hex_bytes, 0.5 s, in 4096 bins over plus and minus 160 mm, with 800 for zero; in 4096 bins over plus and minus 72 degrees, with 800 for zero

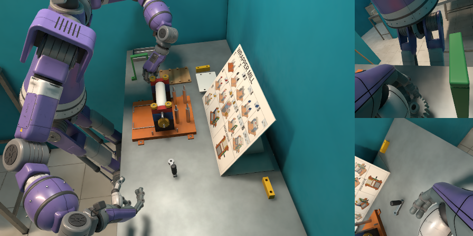R -194 745 455, 8 16 98, 65 74 -17, 50, tips 15 14 124, 23 80 125, 7 80 125, -10 40 66. L -178 825 1094, -5 99 16, 70 -9 71, 29, tips 15 -23 124, 27 -68 125, 5 -67 125, -10 -43 56. Base. Camera 878, -5 71 70, 100 7 0

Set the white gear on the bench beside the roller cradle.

8008008008008008007A68008008008008008008008008008008008008276038FD83B7329F6DB280E7FA7FB7FC80B7F4800800800800800800800800800
